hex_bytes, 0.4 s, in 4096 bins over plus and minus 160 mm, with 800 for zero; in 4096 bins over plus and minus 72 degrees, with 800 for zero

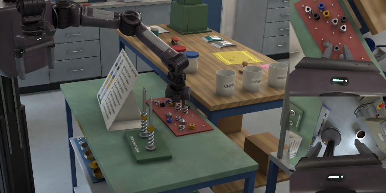R -342 456 1253, 0 100 0, -58 0 -82, 110. L 163 835 1815, 12 87 48, 97 0 -24, 34. Base. Camera 924, 0 40 92, 100 0 0

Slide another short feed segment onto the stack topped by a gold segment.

80080080080080080000077F7F98D9800800800B11800800800
